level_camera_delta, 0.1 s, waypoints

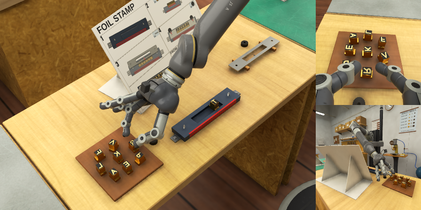R -121 817 670, -61 62 -49, -64 -3 76, 25, tips 0 -25 176, 30 122 159, 0 23 178, -30 125 157. Camera 882, -5 72 69, 100 7 0

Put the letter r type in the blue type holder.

R500504500500500500499t500500500i500504496m500499500r500499501
